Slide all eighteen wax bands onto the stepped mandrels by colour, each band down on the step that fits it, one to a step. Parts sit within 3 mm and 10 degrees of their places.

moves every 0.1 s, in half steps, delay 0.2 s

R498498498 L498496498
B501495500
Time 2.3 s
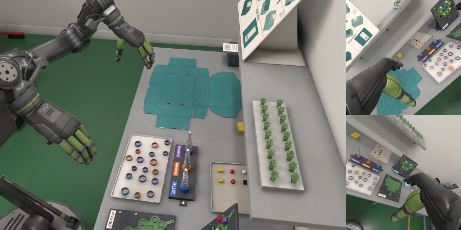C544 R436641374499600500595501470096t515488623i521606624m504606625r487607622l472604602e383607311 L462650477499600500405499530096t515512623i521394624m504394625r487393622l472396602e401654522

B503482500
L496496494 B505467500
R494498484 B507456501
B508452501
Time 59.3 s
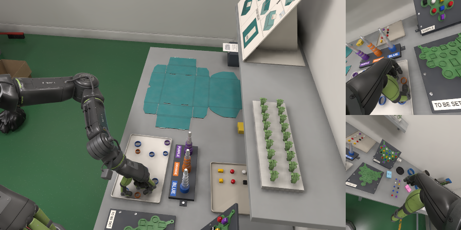C544 R429641321499600500595501470096t515488623i521606624m504606625r487607622l472604602e366614265 L469722390498597475401494485020t516478606i517429608m507457574r490460566l479461559e417673471

L498510502
L498508502i501505500
L498502500t500498500i500505500
L498500500t500498500i500505500
Lt500498500i500505500
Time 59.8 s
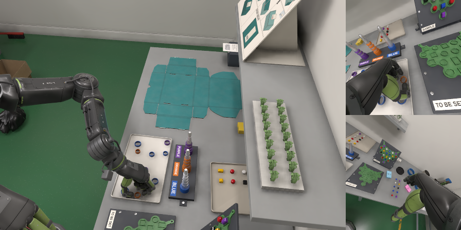C544 R429641320499600500595501470096t515488623i521606624m504606625r487607622l472604602e366614265 L469724390498597475401494485013t517473607i518434608m507457574r490460566l479461559e417674471

Lt500497500i500505500
Lt500496500i500505500
Lt500500499i500501499
Lt500499498i500502498m500500498r500500498l500500499
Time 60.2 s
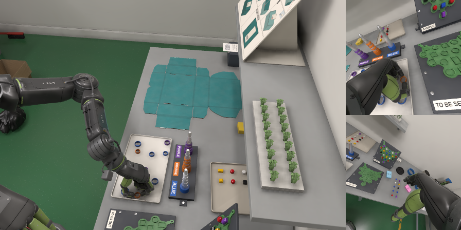C544 R429641320499600500595501470096t515488623i521606624m504606625r487607622l472604602e366614265 L469724390498597475401494485008t517471607i518439608m507457574r490460566l479461559e416674471

Lm500500497r500500497l500500497
Lt501497499i501503499m500500497
L500492500m500500497r500500497
L502484502t500498500r500499498l501499498
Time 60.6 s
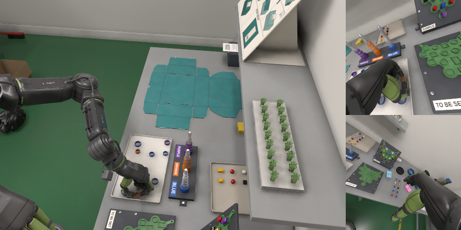C544 R429641320499600500595501470096t515488623i521606624m504606625r487607622l472604602e366614265 L469724390498597475401494485008t517471606i518440608m507457572r490460564l478461558e416674471

L512472508m500499498
L526460518500496500500
L544448528502486498500
L558440538502476498500
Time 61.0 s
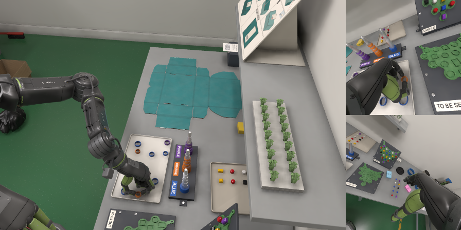C544 R429641320499600500595501470096t515488623i521606624m504606625r487607622l472604602e366614265 L470721391498597475401494485007t518470607i519439608m507457569r490459562l479460555e417673471

L562436540502472496500
L562434540502468496500
L562434540502468496500
L564436542502468496500e522468478
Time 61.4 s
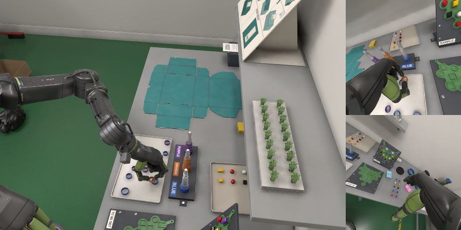C544 R429641321499600500595501470096t515488623i521606624m504606625r487607622l472604602e366614265 L483709399503597476405496470007t518470607i519439608m507456569r490459561l479460555e419668470

L566444542502468496500
L566450542502470496500
L558466536502478496500
L546484530502486496500
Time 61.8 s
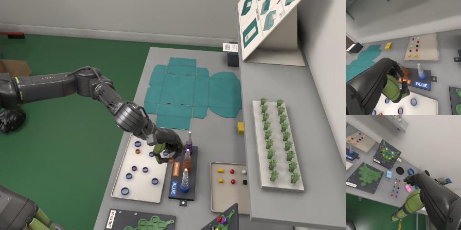C544 R429641321499600500595501470096t515488623i521606624m504606625r487607622l472604602e366614265 L498696408511597479415498448007t518470607i519439608m507456569r490459561l479460555e424662465

L530496520
L518502512
L508502506
L502500502
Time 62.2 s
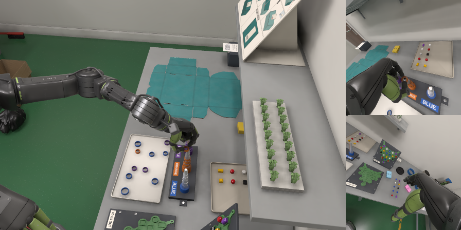C544 R429641321499600500595501470096t515488623i521606624m504606625r487607622l472604602e366614265 L509692415515597481422500438007t518470607i519439608m507456569r490459561l479460555e426660461

hold
hold
hold
L498498500
L496502500
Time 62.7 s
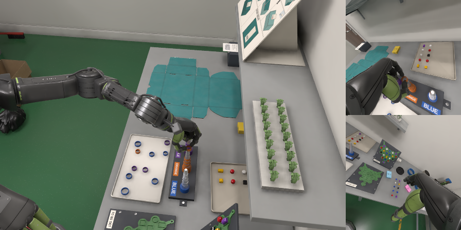C544 R429641321499600500595501470096t515488623i521606624m504606625r487607622l472604602e366614265 L510692416515597482421501438007t518470607i519439608m507456569r490459561l479460555e427660461

L496508502
L496518502502500498500
L496530500504500496500
L496532498
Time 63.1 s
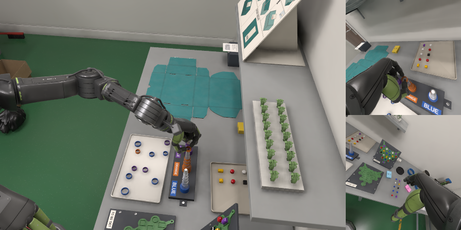C544 R429641321499600500595501470096t515488623i521606624m504606625r487607622l472604602e366614265 L510694416516597482421501438007t518470607i519439608m507456569r490459561l479460555e426661461

L498524500
L498516500
L498512498
L498506498
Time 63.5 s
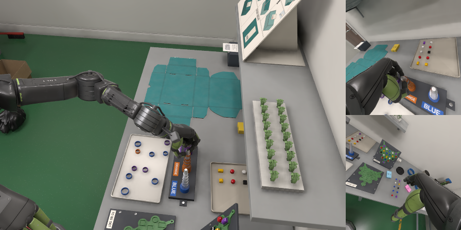C544 R429641321499600500595501470096t515488623i521606624m504606625r487607622l472604602e366614265 L510700416517597483421503438007t518470607i519439608m507456569r490459561l479460555e425664461

hold
hold
hold
Li500502499
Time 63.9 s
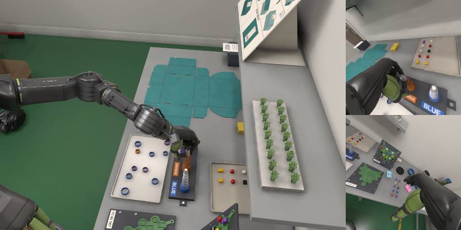C544 R429641321499600500595501470096t515488623i521606624m504606625r487607622l472604602e366614265 L510702416517597483421503438007t518469607i519439608m507456569r490459561l479460555e425665462

L496496502t500501500i500501500
L488490510t500502500i500498500
L476482520500498500500t500505501i500495500
L456476532500496500500t499508500i499490500m500500501r500500501l500500501e478488544
L436480538500494500500t499505500m500500503r500500502l500500502e468484558
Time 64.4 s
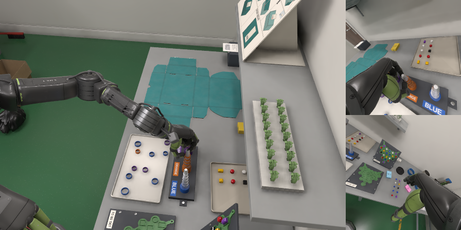C544 R429641320499600500595501470096t515488623i521606624m504606625r487607622l472604602e366614265 L509701418517597483422503438009t518471607i518439608m507456569r490459561l479460555e425665463

L420502538502490500500m500501504e462500556
L412530536502484502500m500500504r500500502l500500502e460510550
L412548534502482502500i499500499r500500502l500500502e462508544
L414554530504482502500t500500499
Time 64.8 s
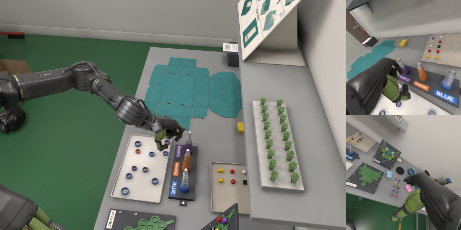C544 R429641321499600500595501470096t515488623i521606624m504606625r487607622l472604602e366614265 L494700426518597485426504433019t517477607i518430608m507456572r490459563l479460557e418663474

L416558528504482502500r500500502
L420558526502482502500l500501501
L432550522502486502500
L446540518502492502500
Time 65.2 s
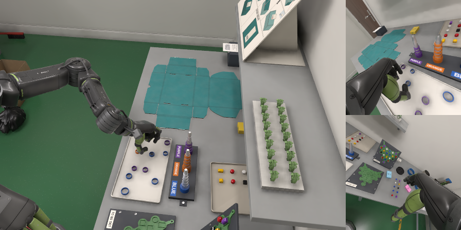C544 R429641321499600500595501470096t515488623i521606624m504606625r487607622l472604602e366614265 L476713433519598490436505423019t517477606i517430607m507456574r490459566l479460559e410665483

L464528512500496502500
L480518506
L490508502
L496502500
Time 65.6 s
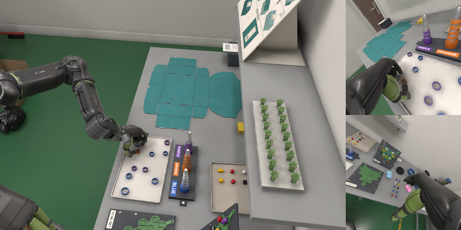C544 R429641321499600500595501470096t515488623i521606624m504606625r487607622l472604602e366614265 L466721437519598491440504420019t517477606i517430607m507456574r490459566l478461560e404667487

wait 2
L498498498
hold
Lt501495500i501505500
L498504500
L498510500
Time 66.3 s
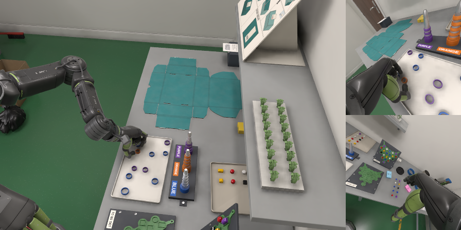C544 R429641321499600500595501470096t515488623i521606624m504606625r487607622l472604602e366614265 L465722437519598491440504420019t517477606i517430607m507456574r490459566l478461560e404667488

L498508498i500505500
L498504498t500499500
Lt500498500i500505500
Lt500497500i501505500
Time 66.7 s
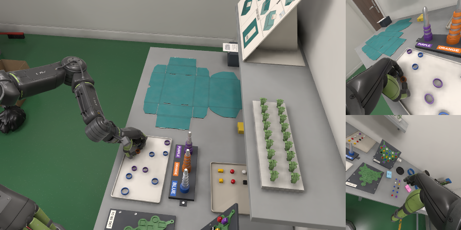C544 R429641321499600500595501470096t515488623i521606624m504606625r487607622l472604602e366614265 L465724437519598491440504420010t518472606i518436607m507456574r490459566l478461560e404668487

Lt500496500i501505500
Lt500501500i500501500
Lt500499499i500501499m500501499r500500498l501500498
Lm500500497r500500497
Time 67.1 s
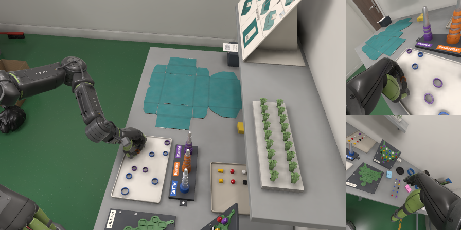C544 R429641321499600500595501470096t515488623i521606624m504606625r487607622l472604602e366614265 L465725437519598491440504420007t517470607i518440608m507456574r490459566l478461560e404668487

L500492500t500496499i500503499l501500497
L502484498t500497499m500500497r499500497
L514472492m500500497l500499498
L530460484r500499498
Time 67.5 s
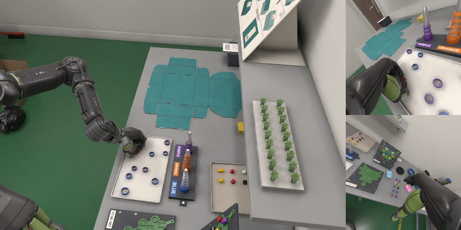C544 R429641321499600500595501470096t515488623i521606624m504606625r487607622l472604602e366614265 L465724437519598491440504420006t517469606i518440608m507456571r491459563l479461557e404668487

L550448474502500500500l500499499
L564442466e548494456
L570440464502500498500
L572440464
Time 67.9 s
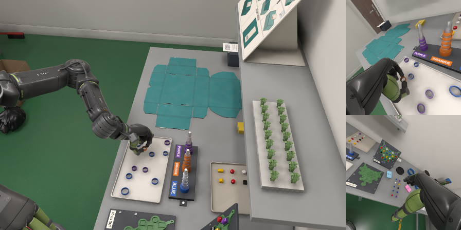C544 R429641321499600500595501470096t515488623i521606624m504606625r487607622l472604602e366614265 L474715433519598492440504420006t518469607i518439609m507456568r490459561l479460555e408668484

L572440464
L572440464
L572442464
L570446464502500498500e540476434
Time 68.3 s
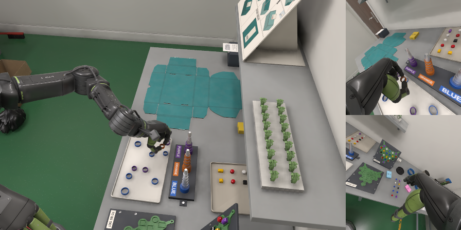C544 R429641321499600500595501470096t515488623i521606624m504606625r487607622l472604602e366614265 L491702425519598492440505420006t518469607i518439609m507456568r490459561l479460555e419666472

L562460468e534476438
L550474476e524482450
L532490484e514492466
L518500490e508500478
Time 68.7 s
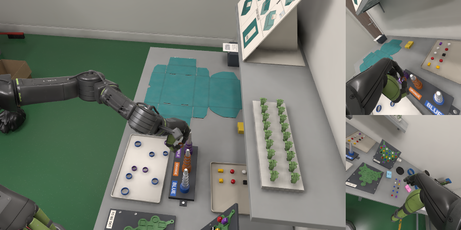C544 R429641320499600500595501470096t515488623i521606624m504606625r487607622l472604602e366614265 L506692418519598493440506420006t518469607i518439609m507456568r490459561l479460555e428661458

L508504496e504502488
L502500498
hold
L498498500500500498500
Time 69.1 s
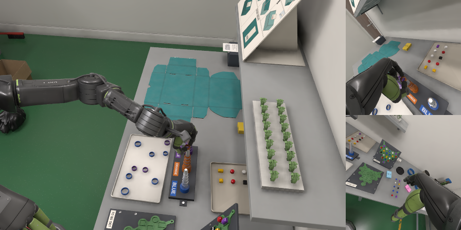C544 R429641320499600500595501470096t515488623i521606624m504606625r487607622l472604602e366614265 L510693416520598493440507420006t518469607i518439609m507456568r490459561l479460555e430660452

hold
hold
L498504498
L500510496
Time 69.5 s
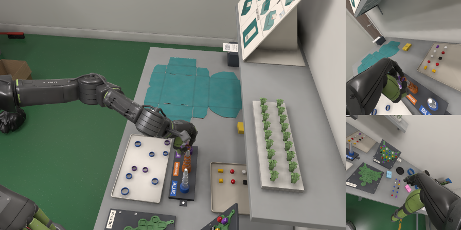C544 R429641320499600500595501470096t515488623i521606624m504606625r487607622l472604602e366614265 L510693416520598493440507420006t518469607i518439609m507456568r490459561l479460555e430660452

L500516496
L498520498
L496518500
L496514500
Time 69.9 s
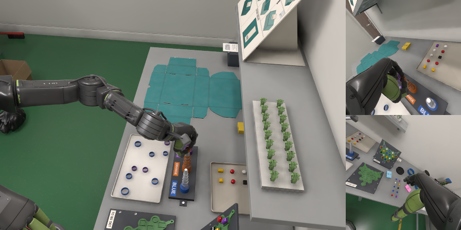C544 R429641320499600500595501470096t515488623i521606624m504606625r487607622l472604602e366614265 L510696416520598493440507420006t518469607i518439609m507456568r490459561l479460555e430661452

L498508498
L498504498
hold
Lt500500499i501504498
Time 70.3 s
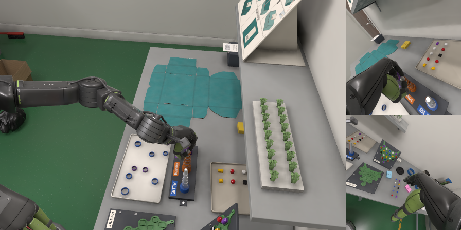C544 R429641321499600500595501470096t515488623i521606624m504606625r487607622l472604602e366614265 L510699416520598493440507420006t518468606i518439609m507456568r490459561l479460555e430663452

hold
hold
L496498500t500499500i500502499
L494500500i499500500
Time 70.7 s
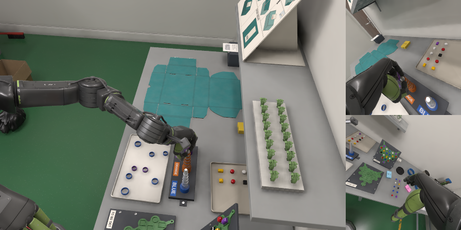C544 R429641321499600500595501470096t515488623i521606624m504606625r487607622l472604602e366614265 L510699416520598493440507420006t518469606i518439608m507456568r490459561l479460555e430663452

L484504506t500502500i500498500
L470508510t500505500i500496500
L446522502498504500500t499511500i499489499m500500502r500500501l500500501
L428534488496512500500t499511502i498487499m500500504r500500502l500501502e474520548
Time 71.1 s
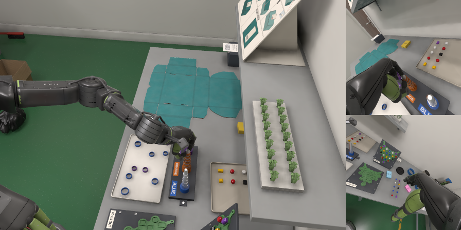C544 R429641320499600500595501470096t515488623i521606624m504606625r487607622l472604602e366614265 L508700417520598493440507420008t518469606i518437609m507456568r490459561l479460555e429663453

L422536478492522500500t499507501i499491499m500500504l500501503e470516554
L424530468488528500500t499503500m500500503r500500502
L426528462486532500500m500500502r499500502l500500502
L426526460486534500500t500500499
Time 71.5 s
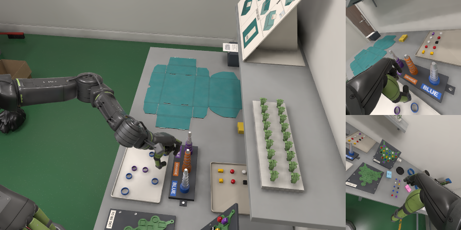C544 R429641321499600500595501470096t515488623i521606624m504606625r487607622l472604602e366614265 L493708413520597486431504428025t517481607i516425608m507456572r490459563l479461558e423667464

L426524460488534500500
L426524460488534500500i500501500r500501501
L426524458486534500500
L428524458486532500500
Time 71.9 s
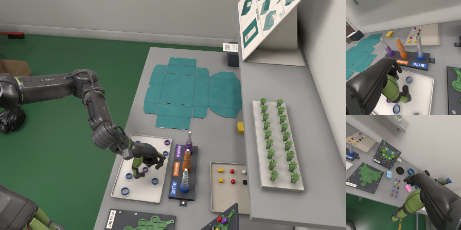C544 R429641321499600500595501470096t515488623i521606624m504606625r487607622l472604602e366614265 L477714404515595473415498447025t517481606i517425607m507456574r490459565l478461559e416671473

L438522464490524500500r500500501
L450520472494516500500e492502508
L464516480e498504500
L480512490500502500500
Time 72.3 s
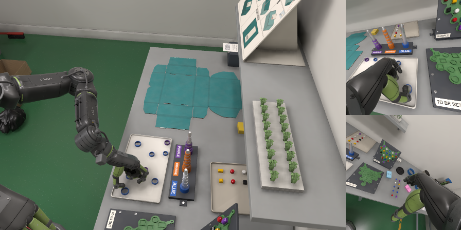C544 R429641321499600500595501470096t515488623i521606624m504606625r487607622l472604602e366614265 L462719395508592462406494466025t517481606i517426607m507456574r490460566l478461559e411673478

L490508496
L496504498
hold
hold
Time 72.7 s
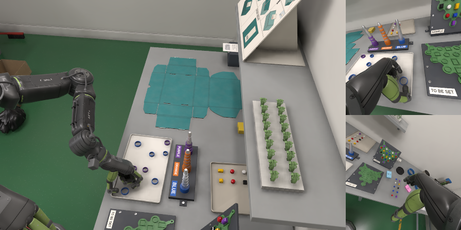C544 R429641320499600500595501470096t515488623i521606624m504606625r487607622l472604602e366614265 L458722393507592461405494468025t517481606i517426607m507456574r490459566l478461559e410674478

hold
L498504500t500496500i500505500
L498510500
L498508500i500505500
L498504500t500498500i500505500
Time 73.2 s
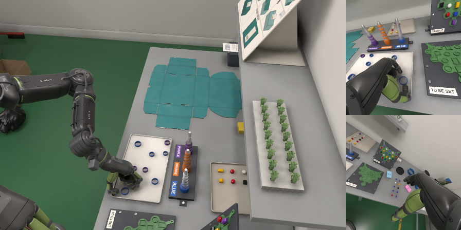C544 R429641321499600500595501470096t515488623i521606624m504606625r487607622l472604602e366614265 L458723393507592462405494468022t517479606i517428608m507456574r490459566l478461559e410674478

Lt501497500i501505500
Li501505500
Lt501497500i501505500
Lt500497500i500502500
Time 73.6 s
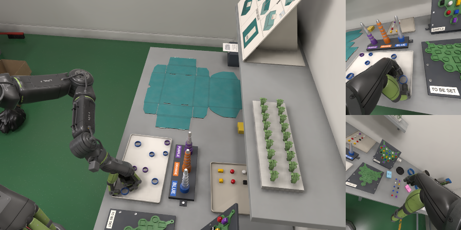C544 R429641321499600500595501470096t515488623i521606624m504606625r487607622l472604602e366614265 L458724393507592461405494468015t517475606i518435608m507456574r490459566l478461559e410675478

Lt500499499i500501499r500500499
Li500501499m500500498r500500497l501500498
Lt500498499i501504499m500500497
L500496500m500500497r500500497l501500497
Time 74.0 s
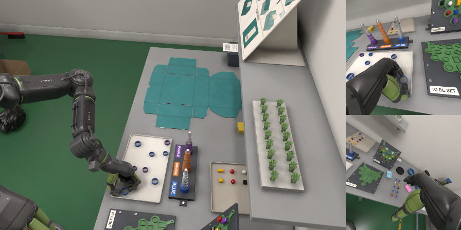C544 R429641320499600500595501470096t515488623i521606624m504606625r487607622l472604602e366614265 L458724393507592461405494468013t518474606i518436608m507456574r490459566l478461559e410675478

L502492500i500504499m500500497r500500497
L506486500
L520474502500498500500
L534464504500492500500
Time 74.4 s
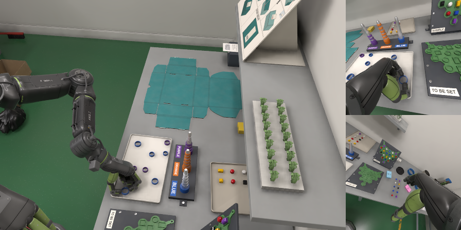C544 R429641321499600500595501470096t515488623i521606624m504606625r487607622l472604602e366614265 L459723393507592461405494468012t518473607i518436608m507456570r490460562l479460556e410675478

L542462502500480498500
L542464502502470498500
L540466502502466498500
L538468502502464498500
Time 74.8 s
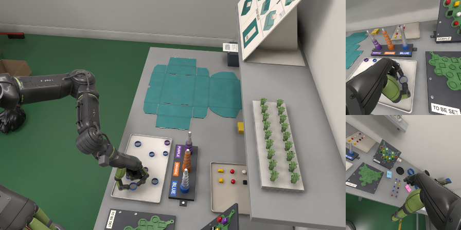C544 R429641321499600500595501470096t515488623i521606624m504606625r487607622l472604602e366614265 L467717394512592463409494458012t518473607i518436608m507456569r490460561l479461556e413674476

L536468502502464500500e532494456
L534468502502464500500
L534468502502464498500
L534468500502462498500
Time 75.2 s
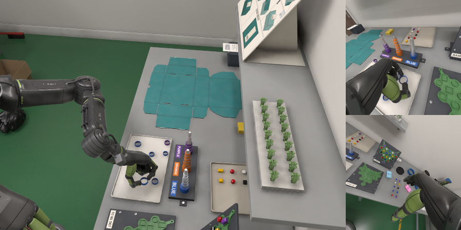C544 R429641320499600500595501470096t515488623i521606624m504606625r487607622l472604602e366614265 L476710395521592468424495436012t518473607i518436608m507456569r490460561l479461556e420673467

L536468500502462498500
L536468500502464498500
L534468500502464498500
L534468500502464498500
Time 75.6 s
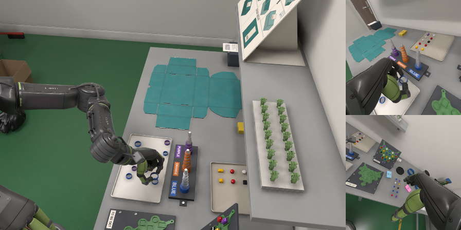C544 R429641320499600500595501470096t515488623i521606624m504606625r487607622l472604602e366614265 L485703395530593477445497417012t518473607i518436608m507456569r490460561l479461556e426672456

L536468500502464500500
L538470500502464500500e520470440
L538472498502466498500e520456442
L540474498502466498500e516452442
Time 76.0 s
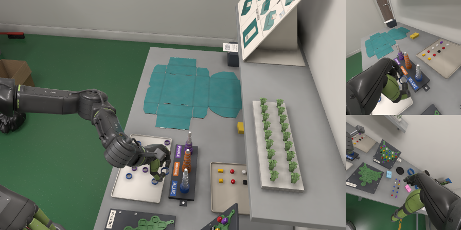C544 R429641320499600500595501470096t515488623i521606624m504606625r487607622l472604602e366614265 L494697396535593487470499405012t518473607i518436608m507456569r490460561l479461556e430669443

L544480500502470498500e514458434
L546486500502476498500e506474432
L536494502e504484450
L522500502500496500500
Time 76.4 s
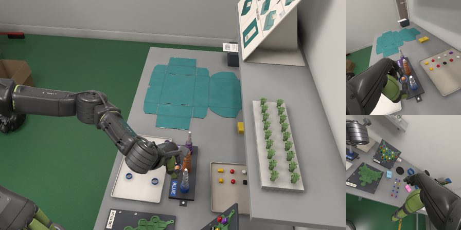C544 R429641320499600500595501470096t515488623i521606624m504606625r487607622l472604602e366614265 L504692396538592498494501400012t518473607i518436608m507456569r490460561l479461556e434660430

L510502504
L504500502
hold
hold
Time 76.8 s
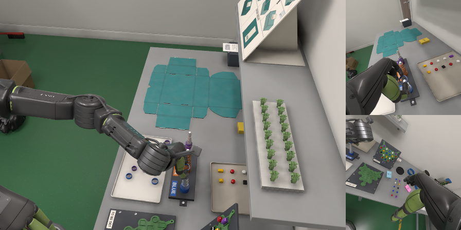C544 R429641320499600500595501470096t515488623i521606624m504606625r487607622l472604602e366614265 L508692396538593500498501400012t518473607i518436608m507456569r490460561l479461556e434657423

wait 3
L496500502
hold
L498498502
hold
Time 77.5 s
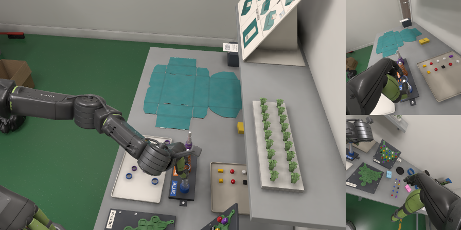C544 R429641320499600500595501470096t515488623i521606624m504606625r487607622l472604602e366614265 L508692396538592500497501400012t518473607i518436608m507456569r490460561l479461556e434657423

hold
L498506502
L498516502
L498532502
L498544502
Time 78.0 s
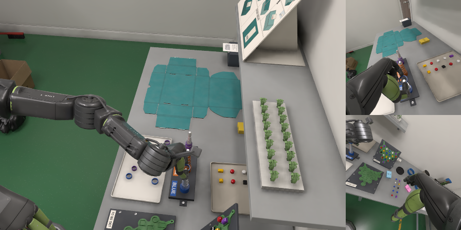C544 R429641320499600500595501470096t515488623i521606624m504606625r487607622l472604602e366614265 L509694396538593500497501400012t518473607i518436608m507456569r490460561l479461556e434658423

L498554502
L498558500
L498556500
L498550500
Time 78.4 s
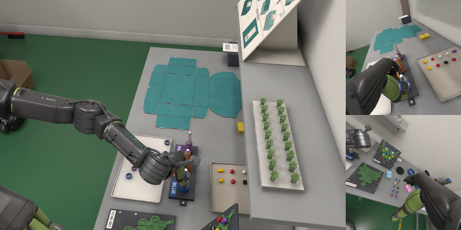C544 R429641320499600500595501470096t515488623i521606624m504606625r487607622l472604602e366614265 L509704397538593500497501400012t518473607i518436608m507456569r490460561l479461556e433663423

L498538500
L498524500
L498514500
L498508500
